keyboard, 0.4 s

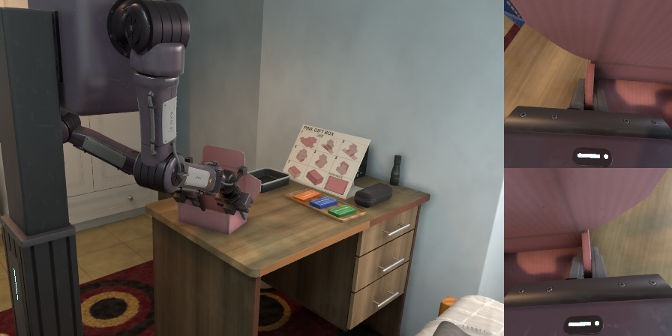R -7 576 1353, 29 77 57, 89 0 -46, 9. L -177 578 1439, 30 77 57, 89 -1 -46, 9. Base. Camera 610, 1 29 96, 100 -4 0

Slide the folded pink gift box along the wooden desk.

R> a26 w28 q3 z20 L> a30 w20 q3 z20
